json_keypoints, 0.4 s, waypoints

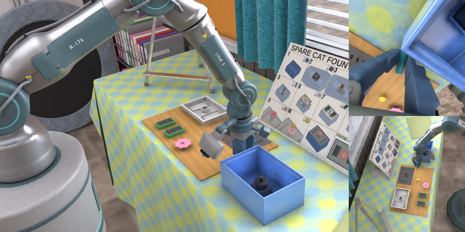R 606 -94 15, -1 1 -100, -96 -28 0, 18. Camera 42 -838 726, 38 79 -49, 86 -49 -13
{"arm": {"points": [606.8, -95.3, 134.7, 624.2, -88.7, 14.6, 588.0, -99.5, 14.7]}}

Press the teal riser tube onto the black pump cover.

{"arm": {"points": [606.4, -93.9, 137.7, 615.5, -89.9, 17.7, 596.3, -95.6, 17.8]}}
